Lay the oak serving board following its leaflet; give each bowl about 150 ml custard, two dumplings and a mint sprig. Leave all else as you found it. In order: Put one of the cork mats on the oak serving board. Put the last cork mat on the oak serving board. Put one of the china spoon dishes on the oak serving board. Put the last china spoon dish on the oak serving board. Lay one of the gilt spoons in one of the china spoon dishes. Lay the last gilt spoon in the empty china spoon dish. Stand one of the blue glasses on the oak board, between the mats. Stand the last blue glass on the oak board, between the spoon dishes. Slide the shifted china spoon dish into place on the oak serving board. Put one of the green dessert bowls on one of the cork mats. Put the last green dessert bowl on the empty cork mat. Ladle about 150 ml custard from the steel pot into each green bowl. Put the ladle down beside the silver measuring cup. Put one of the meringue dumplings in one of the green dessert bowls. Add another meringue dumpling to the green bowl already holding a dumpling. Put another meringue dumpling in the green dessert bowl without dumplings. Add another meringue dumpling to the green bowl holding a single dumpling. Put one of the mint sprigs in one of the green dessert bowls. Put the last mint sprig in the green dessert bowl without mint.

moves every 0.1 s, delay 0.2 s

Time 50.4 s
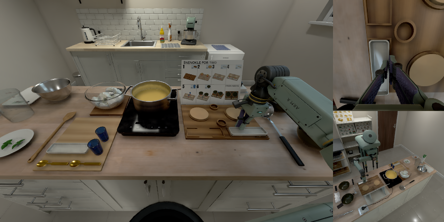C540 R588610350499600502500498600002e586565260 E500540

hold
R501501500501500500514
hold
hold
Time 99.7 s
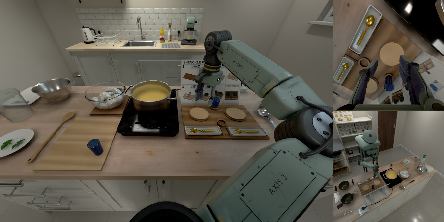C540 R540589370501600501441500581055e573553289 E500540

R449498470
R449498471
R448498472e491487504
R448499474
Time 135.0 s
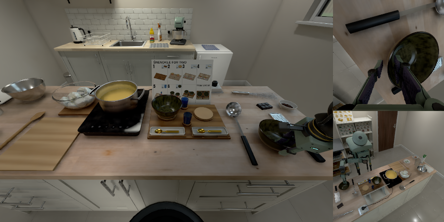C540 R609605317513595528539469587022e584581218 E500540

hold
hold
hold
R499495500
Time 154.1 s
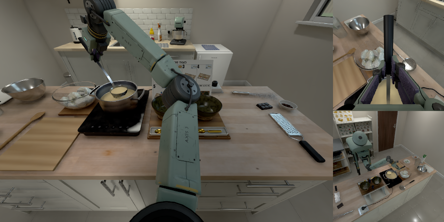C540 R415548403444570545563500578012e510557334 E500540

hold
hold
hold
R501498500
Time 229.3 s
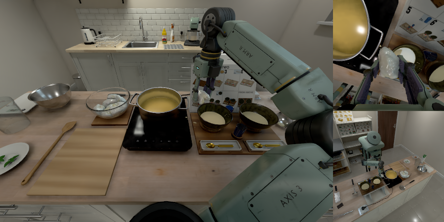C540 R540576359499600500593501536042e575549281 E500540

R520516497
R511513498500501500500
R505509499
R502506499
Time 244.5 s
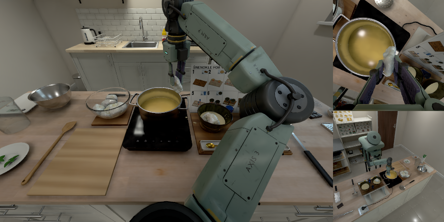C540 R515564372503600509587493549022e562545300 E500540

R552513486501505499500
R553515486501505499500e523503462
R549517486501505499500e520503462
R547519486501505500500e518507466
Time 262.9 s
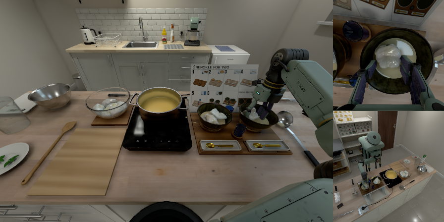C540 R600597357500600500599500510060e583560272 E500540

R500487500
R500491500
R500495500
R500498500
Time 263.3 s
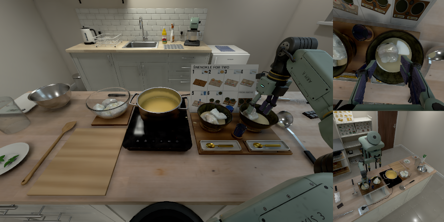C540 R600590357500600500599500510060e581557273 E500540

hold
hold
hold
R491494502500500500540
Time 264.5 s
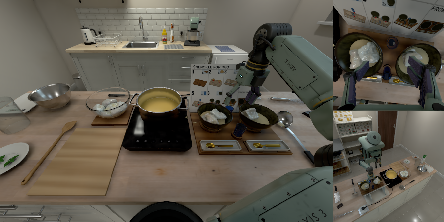C540 R573582362499600504599500515103e579552275 E500540

R441493512504495502500
R442494512504496502500
R441495512504496502500
R442496511504495502500
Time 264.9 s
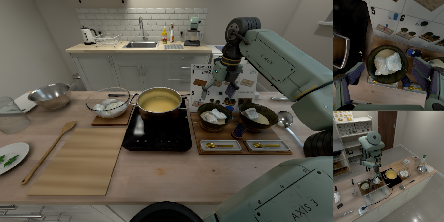C540 R548579367497600509598501522112e575549281 E500540

R442495511504495502500
R442496511504495502500
R441496512505495502500
R442497512505495502500e482499527
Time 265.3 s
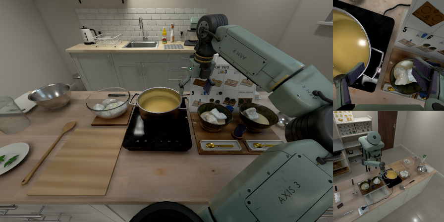C540 R524577372494599515596501528112e569547290 E500540

R441496511504495502500e480508534
R441497512504495502500e477508534
R441498512504495502500e473501530
R443497511504496501500e471496526
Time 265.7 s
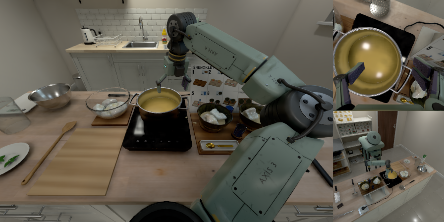C540 R500575376491598520594502535112e560548303 E500540

R441496511505496502500e468502530
R441497512504496502500e466508532
R443498512504496502500e464505528
R442498511504496501500e461499523
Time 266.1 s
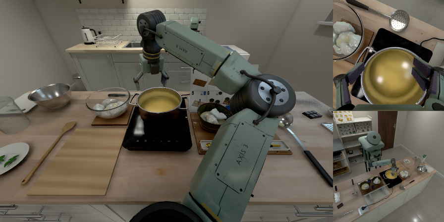C540 R475574381488596525591501541112e547548316 E500540

R444497510504496501500
R449497510504496501500e463500518
R459498509503497501500e467508518
R470499506e474509514
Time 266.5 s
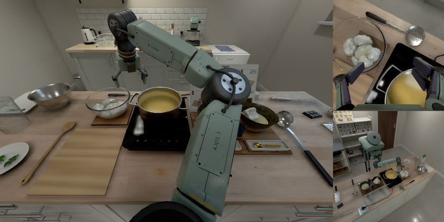C540 R452573386485595528589500546112e531547324 E500540

R480499504
R490499502
R496499501
R498500501
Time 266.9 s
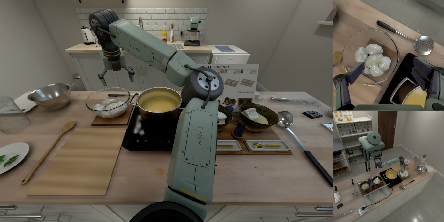C540 R440572388484594529588500548112e522549328 E500540

R498500501
R498500501
hold
hold
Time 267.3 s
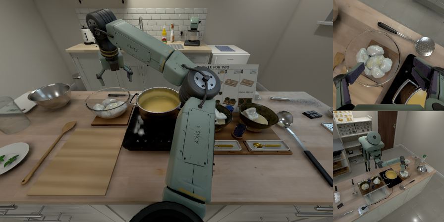C540 R439572388484594530588500548112e521549329 E500540

hold
R492501495
R483503490
R475505486
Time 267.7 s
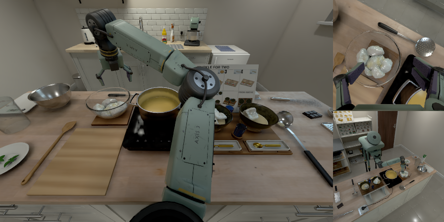C540 R439572389484594530588500548112e521549329 E500540

R474505486
R475504486
R480503488
R485503492
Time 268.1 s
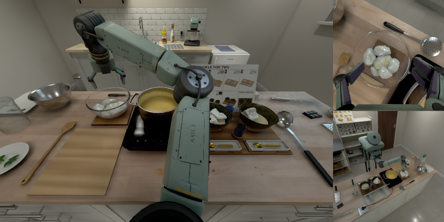C540 R429574383484594530588500548112e515549330 E500540

R490502494
R495501497
R497500498
hold
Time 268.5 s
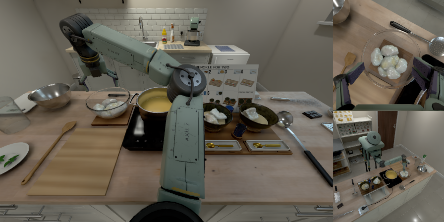C540 R423575380484594530588500548112e512548330 E500540

R499501500
hold
hold
hold
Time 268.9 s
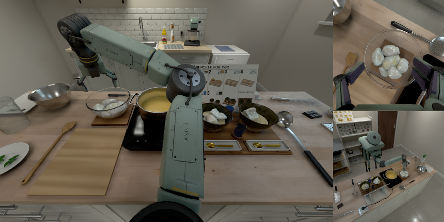C540 R423575380484594530588500548112e512548330 E500540

Re501496498
Re503484492
Re504474486
Re503470483
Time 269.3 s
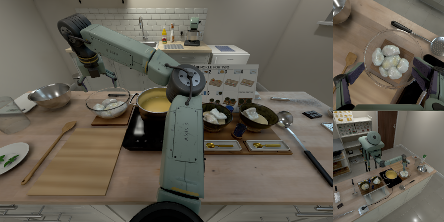C540 R423576380484594530588500548112e512546329 E500540

Re501474484
R500499500e500482488
hold
hold
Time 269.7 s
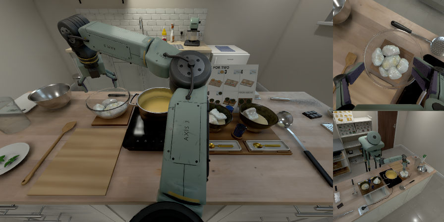C540 R423576380484594530588500548112e513536323 E500540

hold
R500501502501495500460e502509506
R499502503501489499460e503518511
R499504504501485498460e502523514
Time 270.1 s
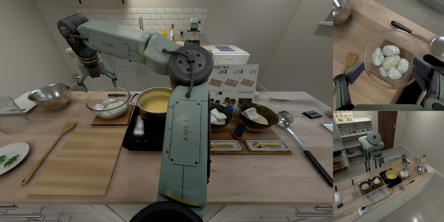C540 R423575380484594530588500548112e513536323 E500540

R499505505501482497460e499524514
R499505505501481497463e499525513
R499505505501481498500e498524512
R499504505501481498500e498519509
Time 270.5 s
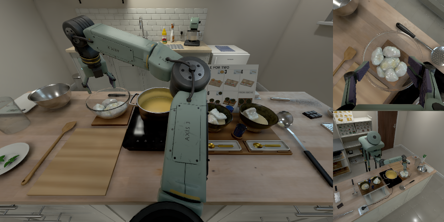C540 R422577381480594527574497567084e513546329 E500540

R499504505501481498500
R499504505501481497500
R499505505502481497500
R499505505502481498500
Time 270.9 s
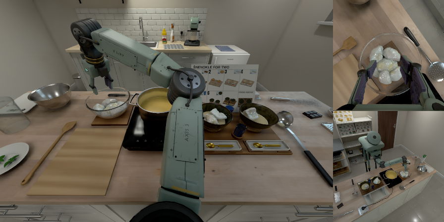C540 R422578383476595522553494584061e512552332 E500540

R499504505501482498500
R499504506501481497500
R499504505501481497500
R500505505501481498500
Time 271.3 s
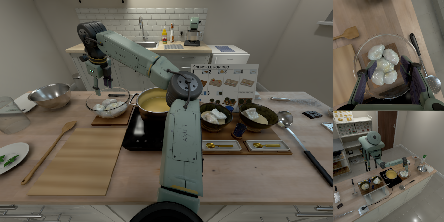C540 R422580386474595517528490595061e510555333 E500540

R500505505501481498500
R499505505502481498500
R499504505502482497500
R499504505501482497500
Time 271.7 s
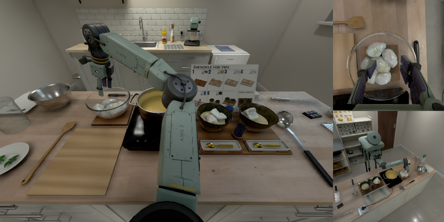C540 R422582388473596511500488599061e507557334 E500540

R499504505501481497500e489499500
R499506505501482498500
R499508505502483498500
R499516504501488498500
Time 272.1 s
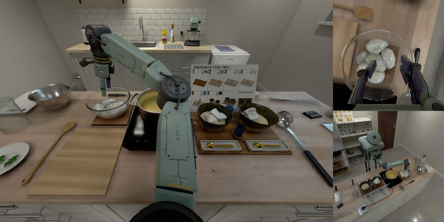C540 R421584390475597506473487596061e503557335 E500540

R499523502501492499500
R498528501
R497528501500499500500
R495527501
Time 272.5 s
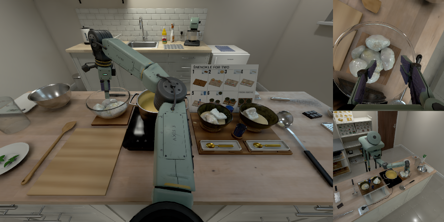C540 R421591391476597503458486590061e503562336 E500540

R494524501
R496521499
R497516499
R498514498
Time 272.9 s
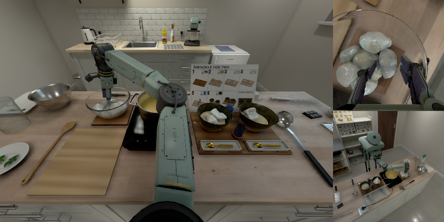C540 R419602391476597503458487590061e503567337 E500540

R498513498
R499510499
R499507500
hold
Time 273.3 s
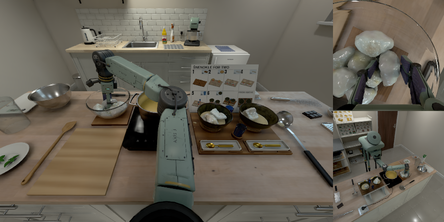C540 R418607391476597503458487590060e504569338 E500540

R500504500
hold
hold
hold
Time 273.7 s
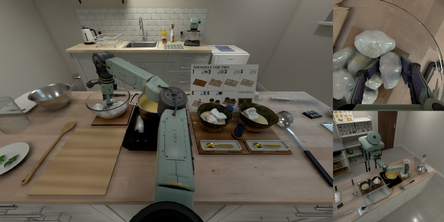C540 R418608390476597503458487590059e504569338 E500540

R500502501e502490498
Re503478495
Re502471493
Re501472492
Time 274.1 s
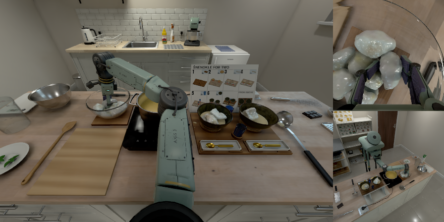C540 R417608390476597503458487590059e504565337 E500540

Re499472492
Re497473491
hold
Re499492497
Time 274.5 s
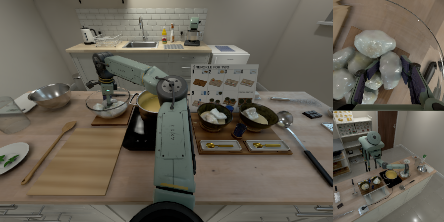C540 R418608391476597503458487590059e503554334 E500540

hold
hold
hold
R500502501500500500471
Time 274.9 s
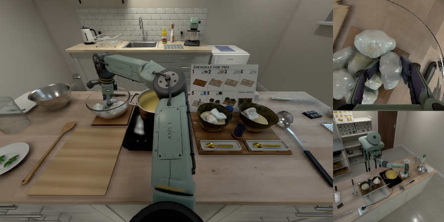C540 R418608391476597503458487590059e503552333 E500540

hold
hold
hold
hold
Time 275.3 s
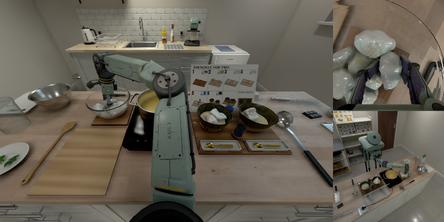C540 R418608391476597503458487590051e503552333 E500540

hold
hold
hold
R500502500501500500497
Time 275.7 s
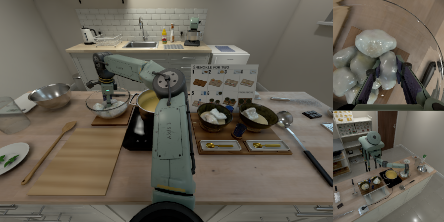C540 R418608391476597503458487590033e503552333 E500540

R501497500501500500496e504502500
R502490500500500500490e503504501
R502482500500500500504e502505502
R502474500500500500505e499502501
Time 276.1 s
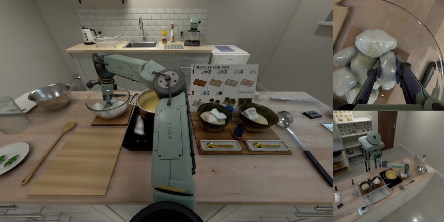C540 R418607391476597503458487590029e503553333 E500540

R502468499e496496499
R501464500e493493497
R501462500e491494498
R501464500e490493497
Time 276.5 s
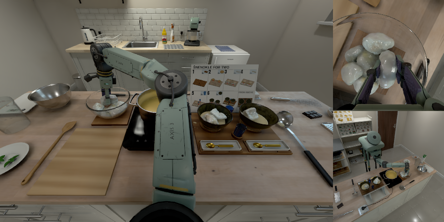C540 R419596390476597503458487590032e502552333 E500540

R501473500e492493496
R500480499
R500489500
R500494500
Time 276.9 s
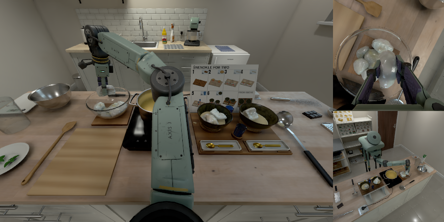C540 R419582390476597503458487590032e499549331 E500540

R500497500
hold
hold
hold
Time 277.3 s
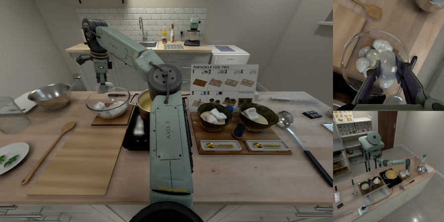C540 R419580390476597503458487590032e498548331 E500540

R507494499
R516487498500501500500
R529482496500504500500e526495496
R540483494500508500500e536497497
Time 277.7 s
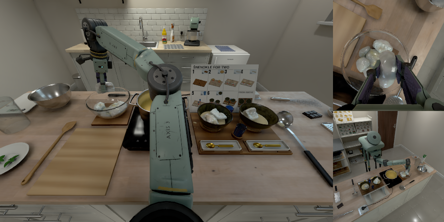C540 R421578390476597503458487590032e500547330 E500540

R549485493499512499500
R553486492499514499500
R555488491499515499500e547497487
R555490491498515499500e544504488
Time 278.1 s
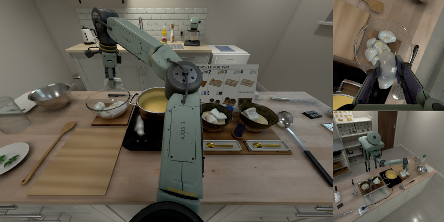C540 R438572388477597506470487595032e517544327 E500540

R557492491498516499500
R557494491498517499500
R557495490499517499500
R557497490498518499500
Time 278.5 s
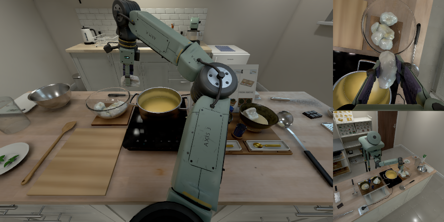C540 R460567384480597510491488599032e536544320 E500540

R557498491498518499500
R557500491498518499500
R556500491499518498500
R556502490498518498500
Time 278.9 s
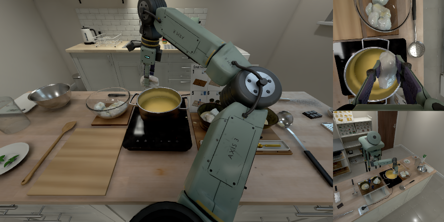C540 R484566380484598513517490598032e551543309 E500540

R555502490498518499500
R555503491499518499500
R556504490499519498500
R556504490499519498500
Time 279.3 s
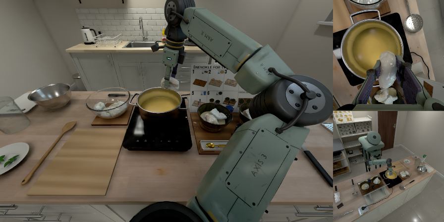C540 R507567376489598515542491591032e563543297 E500540

R556505490498519499500
R556505490498519499500
R557506490499518499500
R555506491499518499500
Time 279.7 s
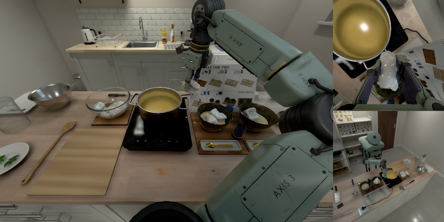C540 R531569371494599516565491576032e571544285 E500540

R555506491499518499500
R556507490499518498500
R556508490499517498500
R555508490499517499500
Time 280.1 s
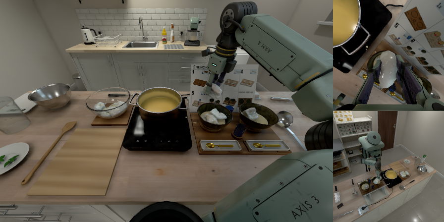C540 R554571367500599515582492557032e575545276 E500540

R555508491499516499500
R554508491499516498500
R555509490499516498500
R555510490499515499500
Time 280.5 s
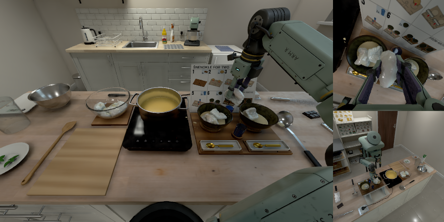C540 R577575363504599513593491536032e578547270 E500540

R551510491499513499500
R546511492500511499500
R536510494500508498500
R529509495500506499500
